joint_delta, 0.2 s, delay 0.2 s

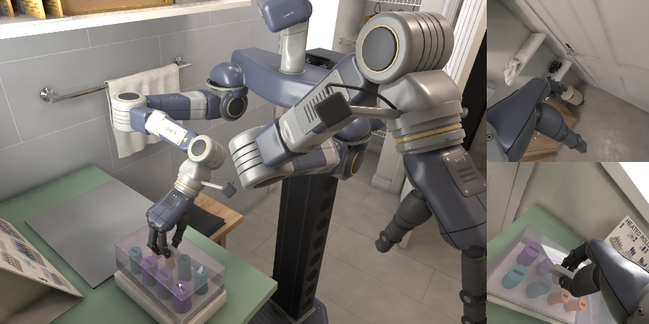R joints 6 94 -91 101 50 -88 88, 465 63 151, 11 -1 -99, 98 14 11, 9, tips 15 34 124, 24 58 126, 6 58 125, -10 43 56, -22 42 51. L joints 9 113 46 61 -90 -101 -4, 420 547 455, -1 0 -100, -26 -97 0, 96, tips 15 12 123, 21 -106 124, 4 -106 125, -13 -107 122, -28 -104 102. Torso joints 576. Base. Camera 725 605 736, -57 -64 -51, -76 65 3

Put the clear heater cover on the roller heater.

R514493505487509517478491t502511497i498493498m500494498r500500500l501499501 B500500500
